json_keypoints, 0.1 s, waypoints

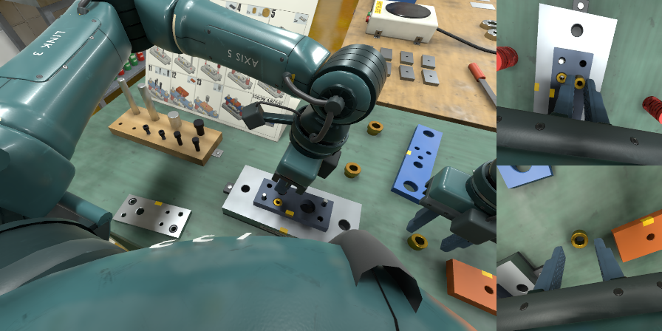R 346 -187 48, 1 0 -100, -24 -97 0, 41. L 327 63 74, 2 20 -98, 100 -4 1, 14. Base. Head 24 52. Camera 98 31 409, 56 25 -79, 41 -91 0
{"right": {"points": [345.7, -186.9, 168.5, 353.6, -157.2, 48.5, 339.2, -216.7, 48.5]}, "left": {"points": [324.5, 39.5, 192.1, 343.8, 62.2, 74.7, 309.7, 63.7, 74.3]}, "base": [0.0, 0.0, 0.000], "head": [0.420, 0.909]}

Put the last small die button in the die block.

{"right": {"points": [345.6, -186.7, 168.5, 353.7, -157.2, 48.5, 339.1, -216.7, 48.5]}, "left": {"points": [325.6, 40.0, 182.8, 337.3, 61.7, 64.9, 317.4, 62.5, 64.8]}, "base": [0.5, 0.0, 0.000], "head": [0.421, 0.903]}
